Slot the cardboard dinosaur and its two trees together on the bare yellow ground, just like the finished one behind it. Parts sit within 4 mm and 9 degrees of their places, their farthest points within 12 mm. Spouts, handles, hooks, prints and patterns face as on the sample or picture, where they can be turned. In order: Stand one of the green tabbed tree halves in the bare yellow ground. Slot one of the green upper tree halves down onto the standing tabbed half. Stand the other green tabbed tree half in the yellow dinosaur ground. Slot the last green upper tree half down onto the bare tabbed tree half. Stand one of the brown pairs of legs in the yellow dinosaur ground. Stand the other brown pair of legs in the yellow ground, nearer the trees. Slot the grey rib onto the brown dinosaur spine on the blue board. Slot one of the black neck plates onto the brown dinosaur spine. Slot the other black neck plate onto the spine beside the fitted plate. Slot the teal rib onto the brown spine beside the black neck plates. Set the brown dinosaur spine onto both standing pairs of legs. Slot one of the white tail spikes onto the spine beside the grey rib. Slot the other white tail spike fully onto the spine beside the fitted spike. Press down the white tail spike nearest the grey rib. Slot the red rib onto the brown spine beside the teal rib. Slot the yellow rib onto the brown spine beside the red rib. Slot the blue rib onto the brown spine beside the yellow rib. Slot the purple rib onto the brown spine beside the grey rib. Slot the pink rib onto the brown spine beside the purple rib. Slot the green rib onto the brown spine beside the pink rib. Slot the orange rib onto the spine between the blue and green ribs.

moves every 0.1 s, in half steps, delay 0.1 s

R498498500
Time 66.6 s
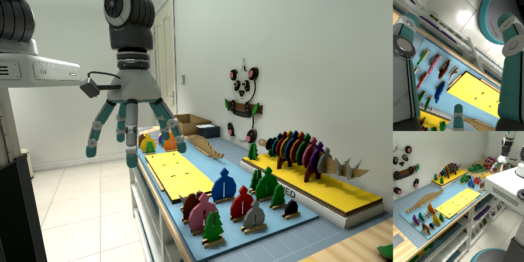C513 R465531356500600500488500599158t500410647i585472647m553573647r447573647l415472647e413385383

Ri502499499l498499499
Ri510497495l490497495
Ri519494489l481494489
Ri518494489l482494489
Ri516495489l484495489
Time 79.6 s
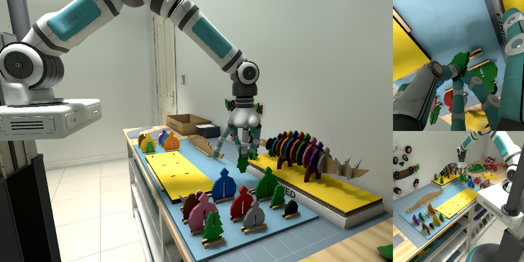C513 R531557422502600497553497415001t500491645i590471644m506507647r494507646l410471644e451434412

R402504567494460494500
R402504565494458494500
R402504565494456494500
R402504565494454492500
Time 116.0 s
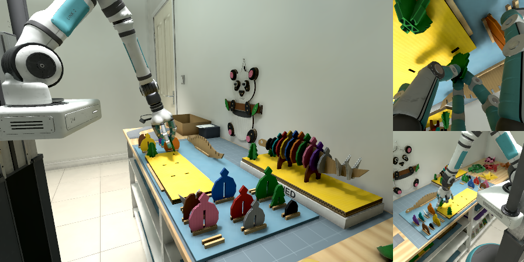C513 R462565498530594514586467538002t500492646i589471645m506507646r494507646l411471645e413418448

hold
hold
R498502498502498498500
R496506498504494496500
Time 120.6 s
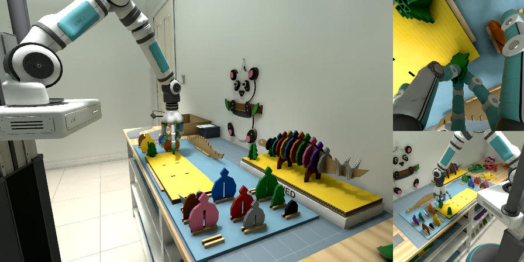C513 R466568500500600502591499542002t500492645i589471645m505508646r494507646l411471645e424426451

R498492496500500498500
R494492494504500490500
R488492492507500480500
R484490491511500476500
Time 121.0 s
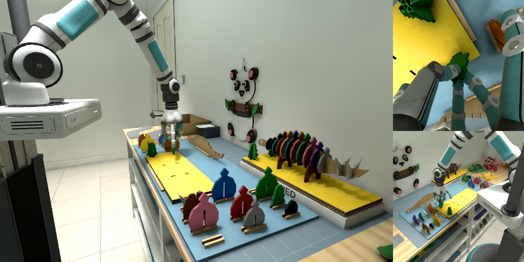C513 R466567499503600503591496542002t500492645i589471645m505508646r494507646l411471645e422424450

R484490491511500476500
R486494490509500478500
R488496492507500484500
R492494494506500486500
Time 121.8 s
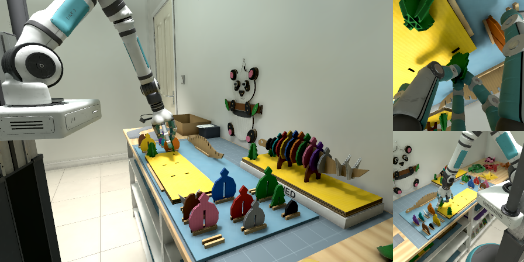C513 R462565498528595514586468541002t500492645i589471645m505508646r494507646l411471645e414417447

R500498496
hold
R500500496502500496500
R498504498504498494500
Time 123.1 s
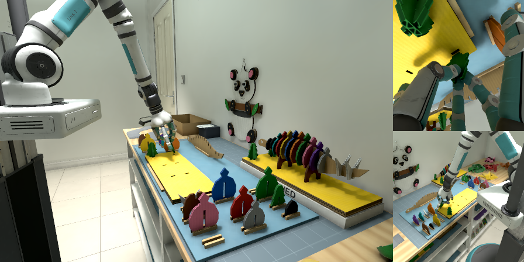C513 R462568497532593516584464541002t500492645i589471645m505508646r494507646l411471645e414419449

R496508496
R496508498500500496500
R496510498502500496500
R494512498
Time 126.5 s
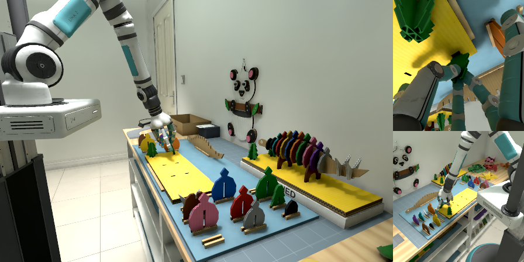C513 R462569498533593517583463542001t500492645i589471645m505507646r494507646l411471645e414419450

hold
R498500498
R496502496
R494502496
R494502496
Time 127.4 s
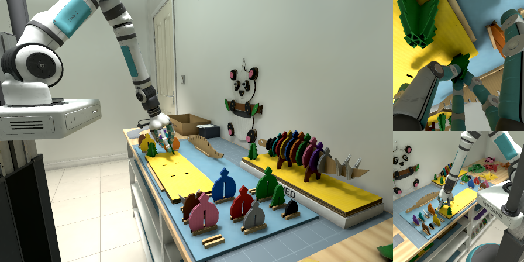C513 R461570497533593517583463542001t500492645i589471645m505507646r494507646l411471645e414420450

R498500494498500502500
R502500496496500506500
R504498498498500508500
R504498500498500508500
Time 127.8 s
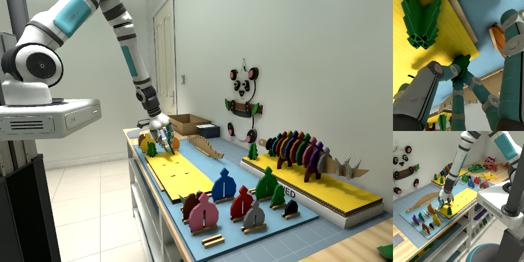C513 R460570497531594516584465542001t500492645i589471645m505507646r494507646l411471645e414420450

R506498500496500508500
R506500500496500508500
R504500500496500508500
R506500500494500510500
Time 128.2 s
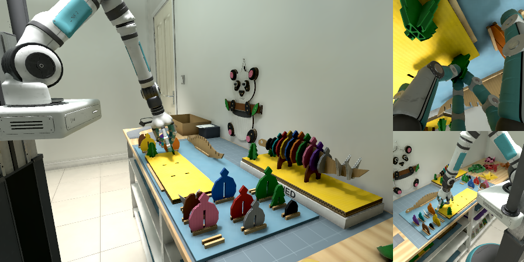C513 R461570497526596514585471543001t500492645i589471645m505507646r494507646l411471645e416420450

R510500502494500512500
R510502504494500514500
R510502504495500516500
R512504504495500516500
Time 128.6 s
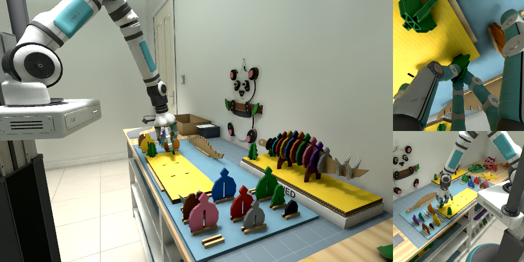C513 R463569498517598511588480544001t500492645i589471645m505507646r494507646l411471645e418421450

R512506504492500514500
R510508504492500514500
R510510504494500512500
R508514502496500510500
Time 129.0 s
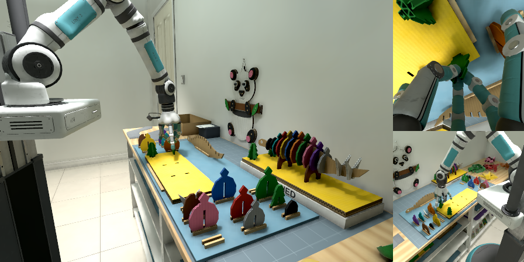C513 R465569499506600506589492545001t500492645i589471645m505507646r494507646l411471645e422424451

R496498496502500498500
hold
hold
hold
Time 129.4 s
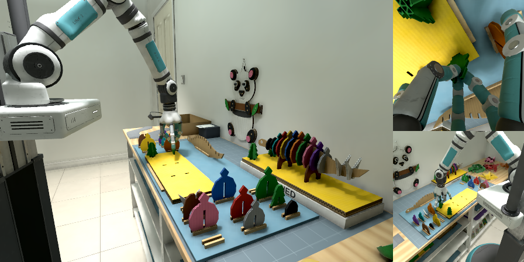C513 R465569500505600506589493545001t500492645i589471645m505507646r494507646l411471645e422424450

hold
hold
hold
R498496498
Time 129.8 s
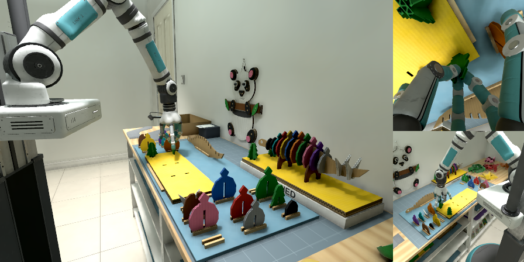C513 R465569499505600506589493545001t500492645i589471645m505507646r494507646l411471645e422424450

R498494498
R498494498500500498500
R494494494504500490500
R490492492507500482500
R488492492509500478500
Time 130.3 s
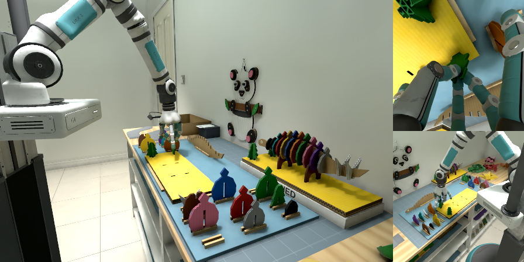C513 R465568499508599507589490545001t500492645i589471645m505507646r494507646l411471645e421423450

R490494492509500478500
R490494494507500482500
R492494494506500486500
R494496496506500490500
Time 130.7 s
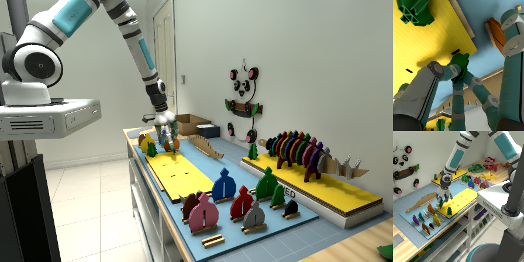C513 R463567498523596513586473544001t500492645i589471645m505507646r494507646l411471645e416419448

R494496496504500492500
R494496494504502490500
R494496496504500490500
R494496498504500492500
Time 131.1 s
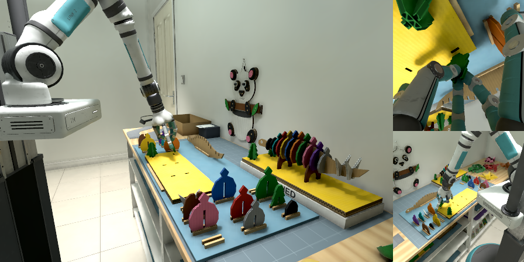C513 R463566498530594516584466542001t500492645i589471645m505507646r494507646l411471645e414418448

R496498498
R498498498502500500500
hold
R500498498
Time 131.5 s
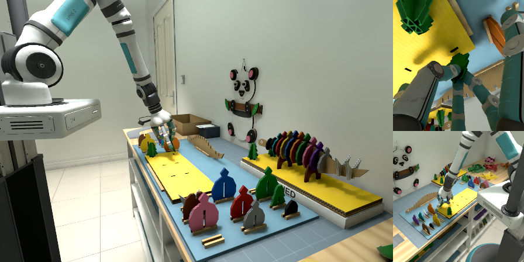C513 R462566498533593518583462542001t500492645i589471645m505507646r494507646l411471645e413418448

R500500498
R500504498500498502500
R500508498
R498508498500500502500
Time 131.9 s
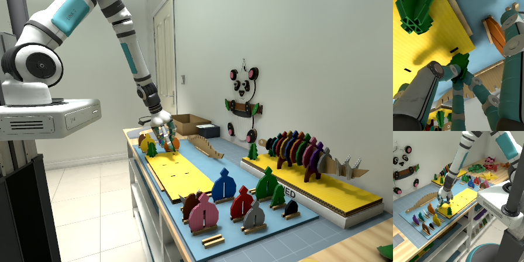C513 R462566498533593518583463542001t500492645i589471645m505507646r494507646l411471645e413418448

R496508496
R496508496
R496506496
hold
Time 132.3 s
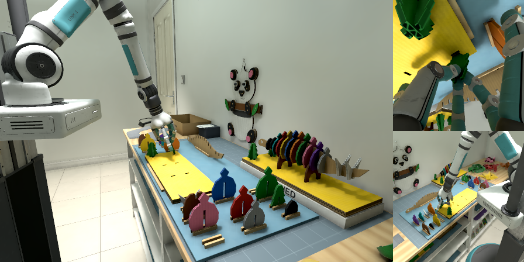C513 R462569498532593518583464542001t500492645i589471645m505507646r494507646l411471645e415419449

hold
hold
hold
R496500496
hold
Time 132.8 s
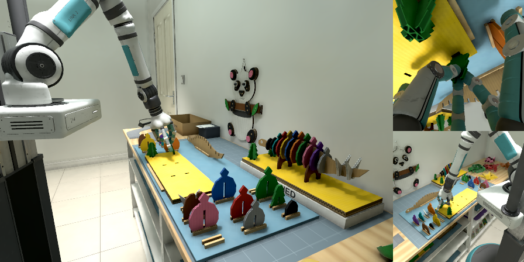C513 R462569498532593518583464542001t500492645i589471645m505507646r494507646l411471645e415419450

R494502496
R494500496
R494500496
R496500496
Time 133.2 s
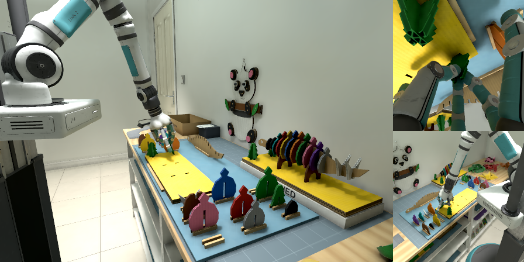C513 R461570497532593518583464542001t500492645i589471645m505507646r494507646l411471645e414419450

R494500494
R496500496498500502500
R500498498498500504500
hold
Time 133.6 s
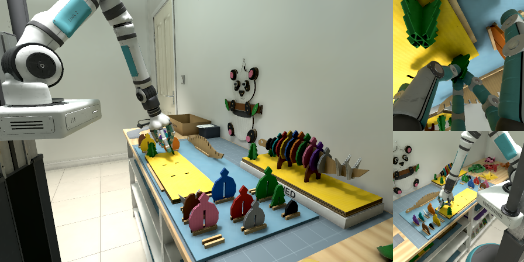C513 R460570497531593517583464543001t500492645i589471645m505507646r494507646l411471645e414419450

hold
hold
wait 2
R496500496
hold
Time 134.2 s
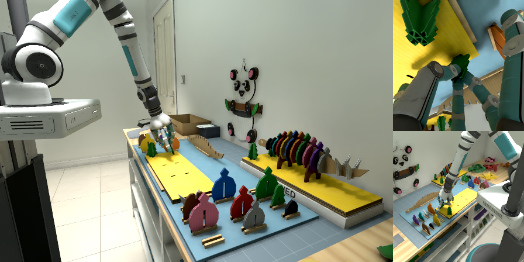C513 R461570497530594517584465543001t500492645i589471645m505507646r494507646l411471645e415419450

hold
R498498498
R498494498
R498492498
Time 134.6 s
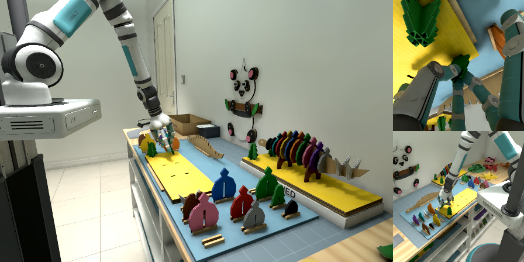C513 R460570497530594517584465543001t500492645i589471645m505507646r494507646l411471645e415419450

R498490496
R500490498
R502490500500498500500
R502490500
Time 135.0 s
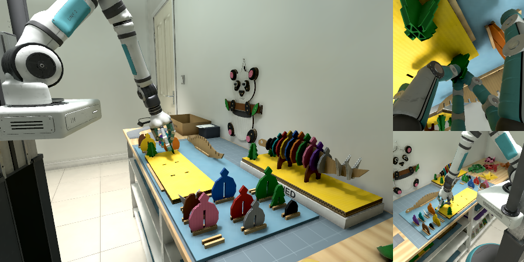C513 R461568497530594517583465543001t500492645i589471645m505507646r494507646l411471645e414419449

R502488500502500498500
R504490500
R504490500
hold
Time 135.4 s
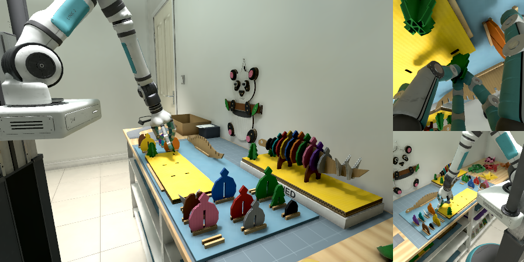C513 R462566498531593518583464543001t500492645i589471645m505507646r494507646l411471645e414418448

hold
hold
R500504498498500500500
R500510498
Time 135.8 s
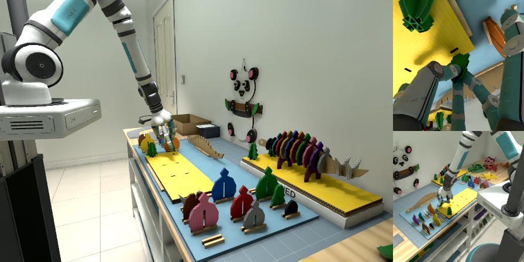C513 R462566498531593518583465543001t500492645i589471645m505507646r494507646l411471645e413417448

R498510498498500500500
R496508498
R496508498
R496506496
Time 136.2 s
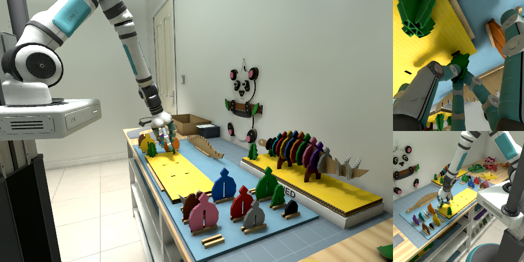C513 R462568498531594516583465544001t500492645i589471645m505507646r494507646l411471645e414419449

hold
R498500498
hold
hold
hold
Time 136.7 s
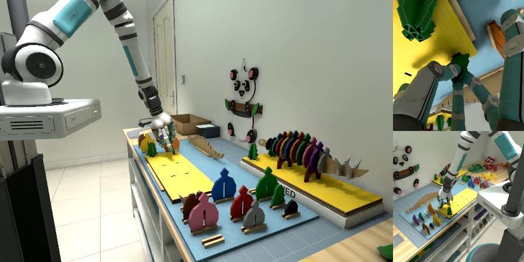C513 R462569498531594517583465544001t500492645i589471645m505507646r494507646l411471645e415420450

hold
hold
R500498498
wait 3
R498498496
R496500496
R494500496t500522485m488484487r511484487
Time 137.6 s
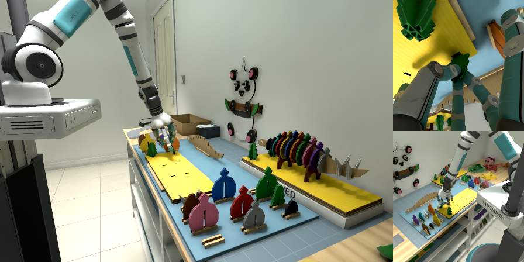C513 R462569498531594517583465544001t500492645i589471645m505507646r494507646l411471645e415420450

R494500496
R494500496
R494500494
R494502494
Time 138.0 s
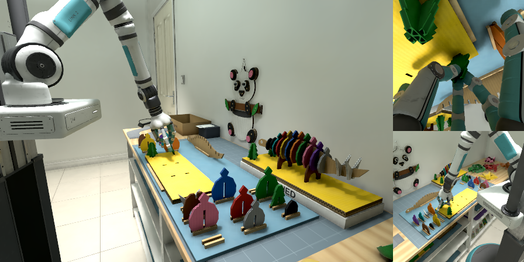C513 R461570497531594517583465544001t500492646i589471645m505508646r494507646l411471645e415420450

hold
R498500496498502502500
R502500496496502504500
R502498498496500506500
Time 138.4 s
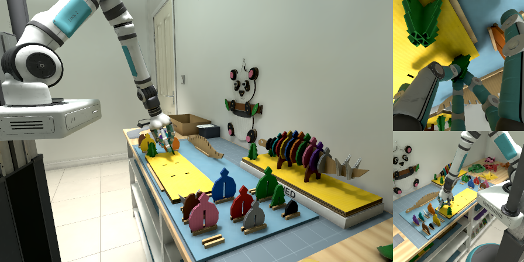C513 R460570497530594516583466543002t500492646i589471645m505508646r494507646l411471645e415420450

R504498502498500508500
R506498502496500508500
R506498500496500508500
R504500500496500510500
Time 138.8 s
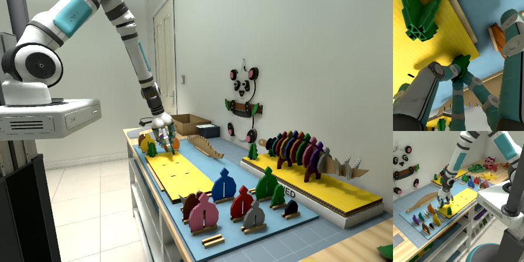C513 R461570497525596513585471544001t500492646i589471645m505508646r494507646l411471645e416420450

R506500502494500512500
R510500504494500514500
R512500504494500514500
R512502504494500514500t500522483m489483487
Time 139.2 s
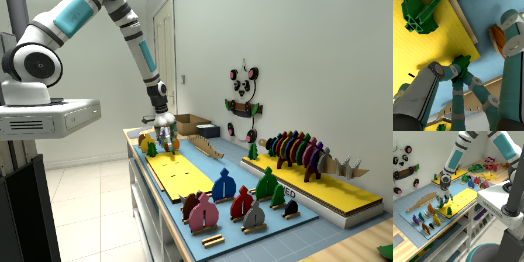C513 R463569498517598510587480545001t500492646i589471645m505508646r494507646l411471645e418421450

R510504504492500514500
R512506504492500514500
R512506504494500514500
R510510502494500512500
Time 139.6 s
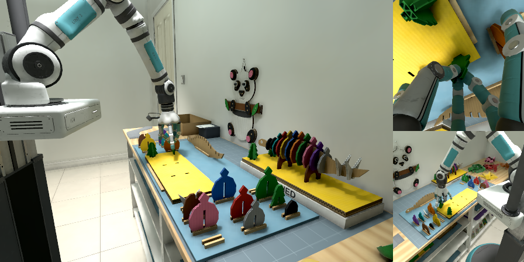C513 R465569499506600505589492546001t500492645i589471645m505508646r494507646l411471645e421424451

R506514502496500508500
R498498498502500498500
R496498494502500496500t500520486m488483486r513484487
hold
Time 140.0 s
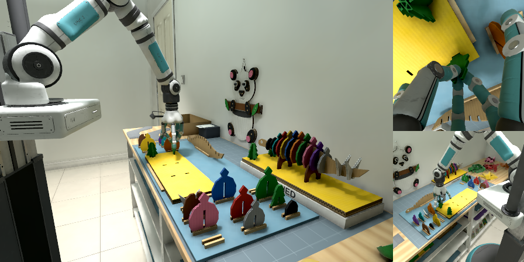C513 R466568500502600504589497546001t500492645i589471645m505508646r494507646l411471645e423425451

hold
R498500498
hold
hold
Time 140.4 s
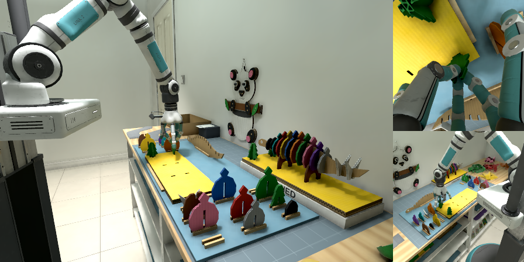C513 R466568500502600504589496546001t500492645i589471645m505508646r494507646l411471645e423425451

R504496500496498506500
R508494502492496512500
R512494504491496520500
R514494504489498524500
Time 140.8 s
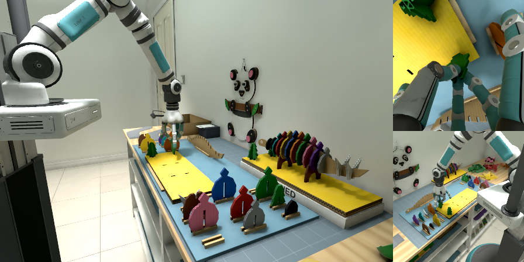C513 R467568500497600501588502547001t500492645i589471645m505508646r494507646l411471645e424426452

R516496503489500528500
R514500506489500528500
R512504504489500524500
R510506502491500518500
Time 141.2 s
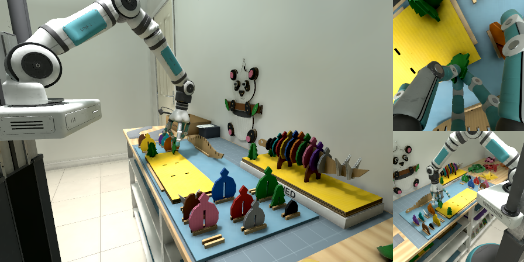C513 R470568501477597493585524547001t500492645i589471645m505508646r494507646l411471645e432435455

R506504500496500510500
R502504500
hold
hold
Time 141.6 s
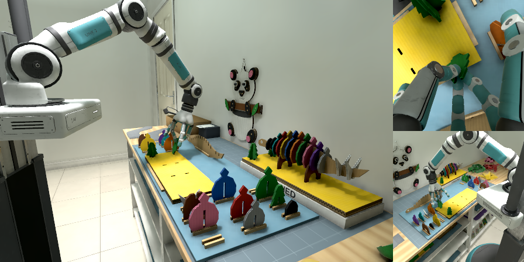C513 R471569502468594489583533546001t500492645i589471645m505508646r494507646l411471645e436441457

hold
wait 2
R500500500
R502500500
R502500500
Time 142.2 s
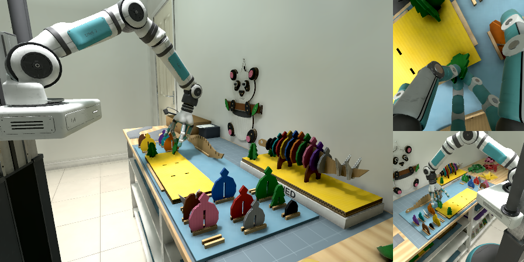C513 R471569502469594489583533546001t500492645i589471645m505508646r494507646l411471645e436442457

R502500498
R502500498
R502500500
R498500498502500496500
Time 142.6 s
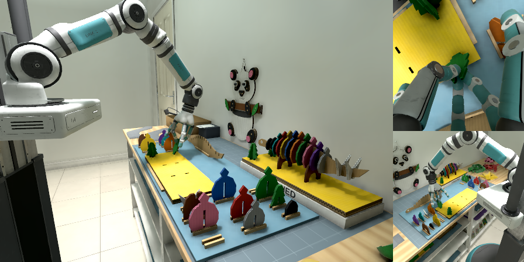C513 R472570502469594489583533546001t500492645i589471645m505508646r494507646l411471645e436442457

R492498496504500490500t500521485m488483487r512484487
R488496492508500486500
R486496492507500484500
R486498492507500484500
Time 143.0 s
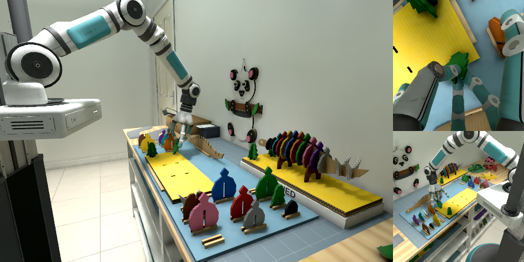C513 R471570502474596492584526547001t500492645i589471645m505508647r494507646l411471645e434439456

R486500492507500484500
R484500491507500484500
R484502493505500484500
R486504492506500486500
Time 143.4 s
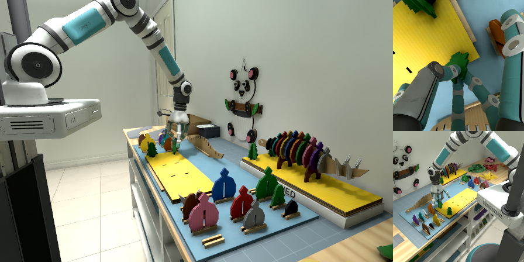C513 R469569501487599497587513548001t500492645i589471645m505508647r494507646l411471645e429432454

R486506492506500488500
R486508490506500488500
R500498498500500502500
hold
